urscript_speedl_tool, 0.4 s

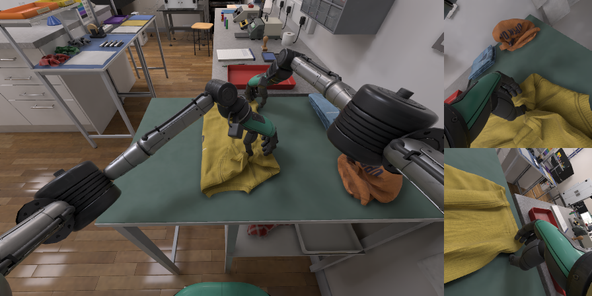R 136 402 617, 10 99 10, -68 -1 73, 38, tips 15 21 124, 21 73 125, 4 74 125, -13 74 121, -27 76 110. L 108 397 350, 3 100 1, -99 3 -10, 28, tips 15 -25 124, 21 -68 126, 4 -69 125, -12 -69 122, -27 -71 109. Base. Head 0 42. Camera 1324, 0 74 68, 100 0 0

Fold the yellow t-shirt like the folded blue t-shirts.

speedl(in_tool([0.004, 0.002, 0.017, -0.01, 0.01, 0.00]), a=5) # right
rq_move(156) # right
set_thumb([0.000, 0.000, 0.000]) # right
set_index([0.000, 0.000, 0.000]) # right
set_middle([0.000, 0.000, 0.000]) # right
set_ring([0.000, 0.000, 0.000]) # right
set_little([0.000, 0.000, 0.000]) # right
speedl(in_tool([0.002, 0.000, 0.016, 0.00, 0.00, 0.00]), a=5) # left
rq_move(180) # left
set_thumb([0.000, 0.000, 0.000]) # left
set_index([0.000, 0.000, 0.000]) # left
set_middle([0.000, 0.000, 0.000]) # left
set_ring([0.000, 0.000, 0.000]) # left
set_little([0.000, 0.000, 0.000]) # left
set_base([0.000, 0.000, 0.000])
set_head([0.00, 0.00])
